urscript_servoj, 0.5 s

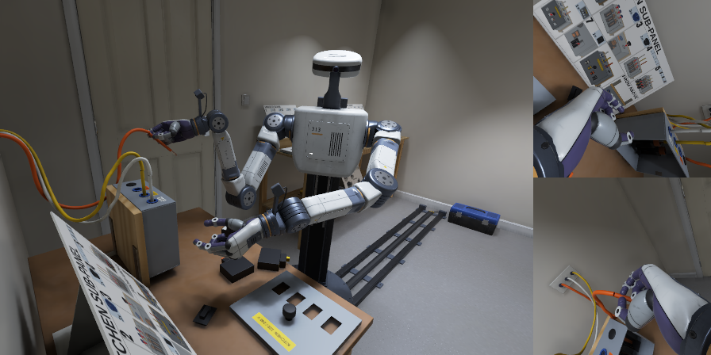R joints 35 13 23 128 148 91 -94, 500 -533 331, 90 -32 -31, -35 -94 -4, 0, tips 17 37 106, 19 54 108, 7 45 62, -10 43 56, -22 42 51. L joints 68 -6 -72 44 95 -17 71, 708 -250 161, -4 -100 -4, -92 2 39, 26, tips 15 -19 125, 15 -75 125, 6 -43 74, -10 -40 66, -22 -39 59. Torso joints 637. Base. Camera 1222 20 497, -92 -22 -32, -25 97 4
servoj([0.6106, 0.2269, 0.4093, 2.2323, 2.5888, 1.5858, -1.6409]) # right
rq_move(255) # right
set_thumb([0.017, 0.037, 0.106]) # right
set_index([0.019, 0.054, 0.108]) # right
set_middle([0.007, 0.045, 0.062]) # right
set_ring([-0.010, 0.043, 0.056]) # right
set_little([-0.022, 0.042, 0.051]) # right
servoj([1.1881, -0.1082, -1.2503, 0.7701, 1.6562, -0.2886, 1.2402]) # left
rq_move(187) # left
set_thumb([0.015, -0.019, 0.125]) # left
set_index([0.015, -0.075, 0.125]) # left
set_middle([0.006, -0.043, 0.074]) # left
set_ring([-0.010, -0.040, 0.066]) # left
set_little([-0.022, -0.039, 0.059]) # left
set_torso([0.637])
set_base([0.000, 0.000, 0.0000])

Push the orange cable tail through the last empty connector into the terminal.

servoj([0.5192, 0.2124, 0.2609, 2.0651, 2.4203, 1.1142, -1.1149]) # right
set_thumb([0.021, 0.058, 0.091]) # right
set_index([0.024, 0.034, 0.091]) # right
set_middle([0.007, 0.046, 0.062]) # right
set_ring([-0.010, 0.043, 0.054]) # right
set_little([-0.021, 0.042, 0.051]) # right
servoj([1.1884, -0.1080, -1.2507, 0.7707, 1.6558, -0.2884, 1.2410]) # left
rq_move(186) # left
set_thumb([0.015, -0.018, 0.125]) # left
set_middle([0.006, -0.044, 0.074]) # left
set_base([0.000, 0.000, 0.0001])
